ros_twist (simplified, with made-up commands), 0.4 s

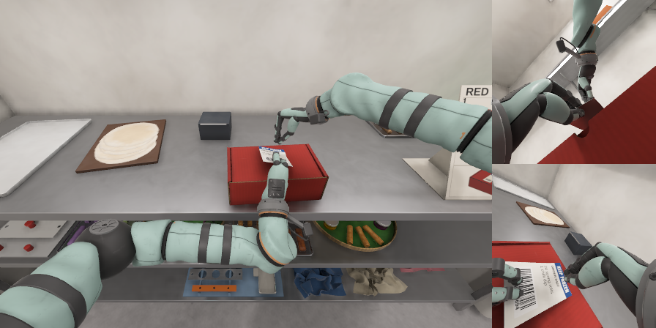R 693 -89 996, -1 33 -94, 78 59 20, 0, tips 11 33 104, 18 40 105, 3 40 104. L 612 -79 978, 97 -8 -21, -21 2 -98, 0, tips 14 -34 104, 19 -41 105, 4 -44 104. Base. Head 0 24. Camera 215 -1 1283, 79 0 -62, 0 -100 0

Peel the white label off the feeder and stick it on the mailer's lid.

right_twist: {linear: {x: -0.006, y: 0.021, z: -0.039}, angular: {x: 0.00, y: 0.00, z: 0.00}}
right_gripper: {position: 0.000}
right_thumb: {thumb_x: 0.000, thumb_y: 0.000, thumb_z: 0.000}
right_index: {index_x: 0.000, index_y: 0.000, index_z: 0.000}
right_middle: {middle_x: 0.000, middle_y: 0.000, middle_z: 0.000}
left_twist: {linear: {x: 0.000, y: 0.000, z: 0.000}, angular: {x: 0.00, y: 0.00, z: 0.00}}
left_gripper: {position: 0.000}
left_thumb: {thumb_x: -0.007, thumb_y: 0.026, thumb_z: 0.009}
left_index: {index_x: 0.008, index_y: -0.021, index_z: 0.009}
left_middle: {middle_x: 0.002, middle_y: -0.007, middle_z: 0.002}
cmd_vel: {linear: {x: 0.000, y: 0.000}, angular: {z: 0.000}}
head: {pan: 0.00, tilt: 0.00}
